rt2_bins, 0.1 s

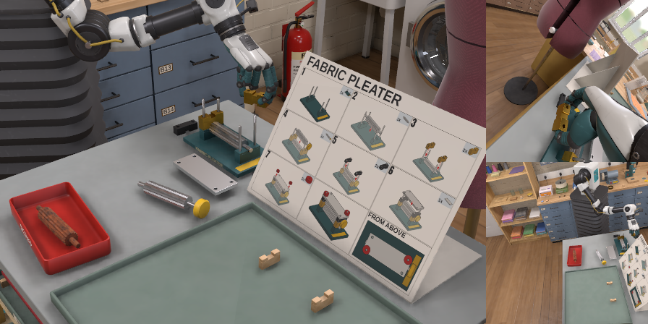R 544 -295 99, -5 -7 -100, 73 -68 1, 47, tips 15 15 125, 24 81 126, 6 72 125, -10 42 58, -21 41 53. Base. Camera 434 -1702 786, 5 85 -52, 100 -6 0

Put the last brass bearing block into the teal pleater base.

0 127 119 136 128 129 147 175 128 130 128 128 126 128 128 128 128 128 128 128 127 129 127 128 128 128
